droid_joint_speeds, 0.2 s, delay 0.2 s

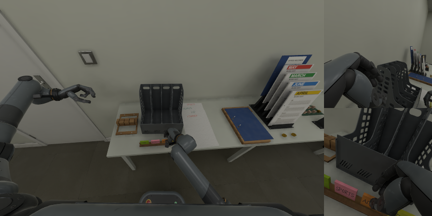R joints -11 12 -37 109 -5 -49 40, 459 -26 76, 4 34 -94, 99 8 7, 14, tips 17 32 124, 25 63 124, 6 63 124, -13 40 67. L joints 32 66 -16 53 142 -87 -40, 569 406 331, -16 -80 -57, -81 44 -39, 22, tips 16 -27 123, 25 -66 124, 6 -66 125, -13 -40 66. Torso joints 749. Base. Head 1 48. Camera 129 1 742, 67 1 -74, 1 -100 0

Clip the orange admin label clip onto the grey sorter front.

[0.00, -0.01, 0.00, -0.06, -0.01, 0.06, 0.00, 0.98, 0.000, 0.011, 0.000, -0.001, -0.015, 0.000, 0.000, -0.012, 0.000, 0.000, 0.000, 0.000, 0.00, 0.00, 0.00, 0.01, 0.00, 0.01, 0.00, 0.77, 0.000, 0.000, 0.000, 0.000, 0.000, 0.000, 0.000, 0.000, 0.000, 0.000, 0.000, 0.000, 0.000, 0.000, 0.000, 0.00, 0.00, 0.00]
